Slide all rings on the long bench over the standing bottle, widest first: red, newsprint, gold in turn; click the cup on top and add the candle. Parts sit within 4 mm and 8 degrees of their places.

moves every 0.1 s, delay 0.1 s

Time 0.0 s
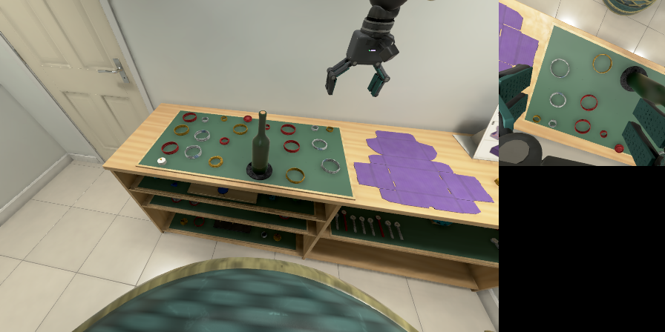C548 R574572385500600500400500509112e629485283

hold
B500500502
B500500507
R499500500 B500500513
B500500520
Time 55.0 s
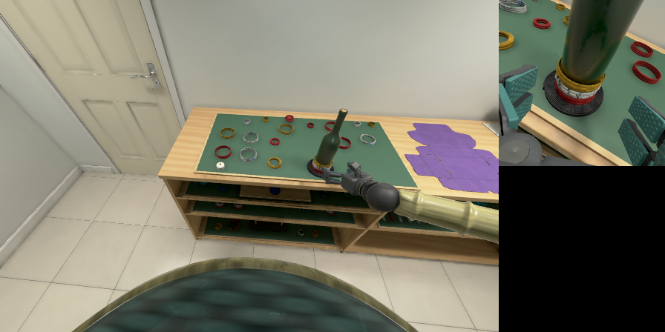C548 R589654376481547586598500522104e683582254

R540500500500502500500
R545501515500503500500
R547502524500503500500
R544502528500504500500
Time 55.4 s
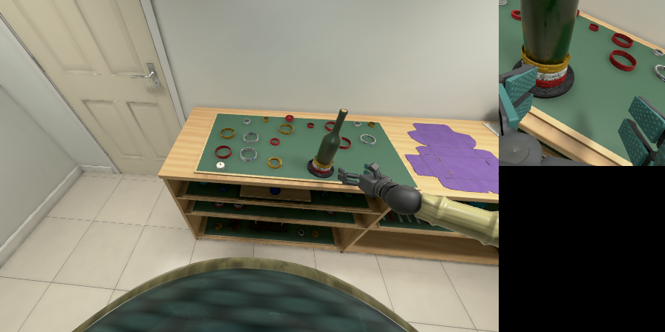C548 R607654378484547587598500518104e685582241

R538500534500504500500
R530500541500504500500e497501523
R519500548500504500500
R511501551500504500500
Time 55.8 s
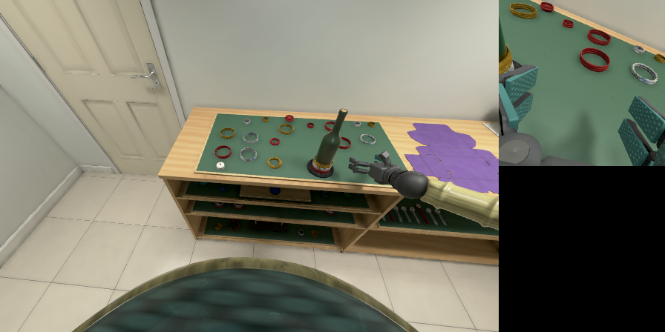C548 R623655397489547588599501512104e683582249

R503499552500503499500
R497499552500503499500
R494498552500504500500
R493499551500504500500
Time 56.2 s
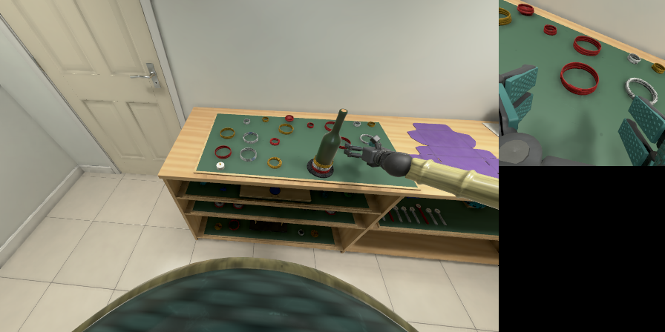C548 R624655416492547588600500509104e680581265

R494499546
R494499538500502500500
R496499527500502500500
R497499517
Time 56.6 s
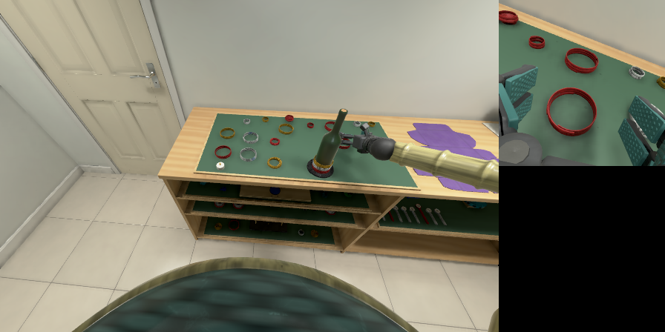C548 R623655435495547588600501505104e674580283

R497499508500501499500
hold
hold
R499499499
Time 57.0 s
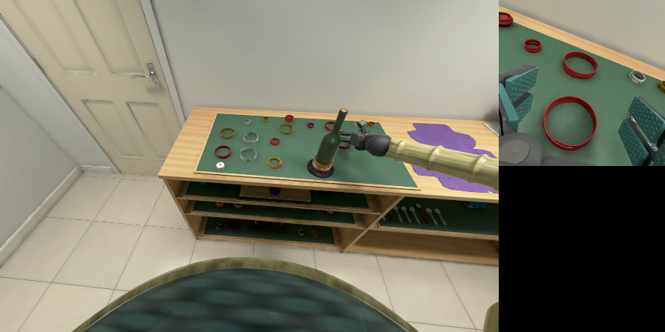C548 R622655438497547588600500504104e672580288

R499500500
R499505504
R499511509
R498517511
R499520510
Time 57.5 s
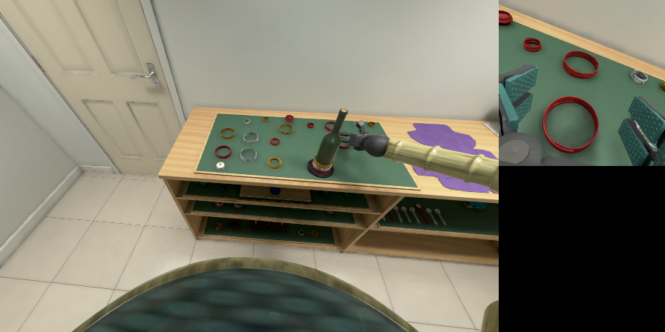C548 R622657440496547588600500504104e671581290

R499517506
R499513502
R500507500
hold
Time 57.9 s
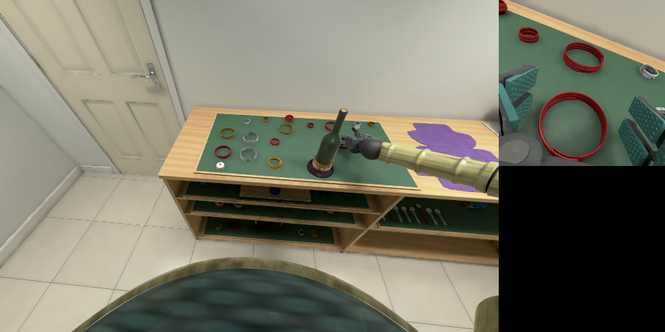C548 R622665443496547588600500504104e668586293

hold
R499499500500500500478
hold
hold
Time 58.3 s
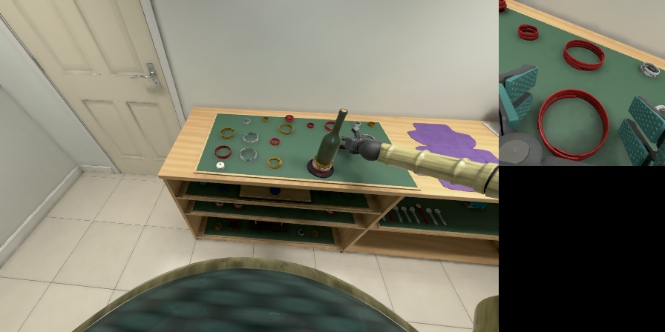C548 R622665443496547588600500504102e669587293

hold
R499499500500500500497
hold
hold
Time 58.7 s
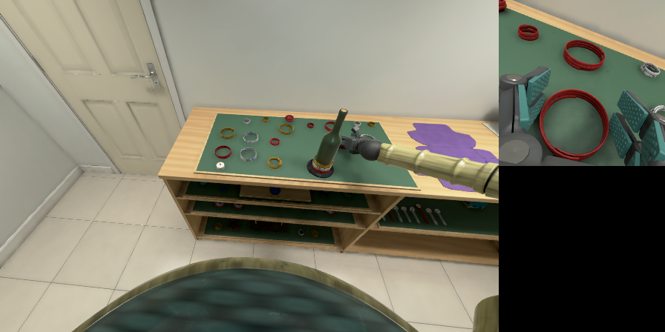C548 R622665443496547588600500504082e668586293

hold
R500498500500500500503
R500492500
R499483499
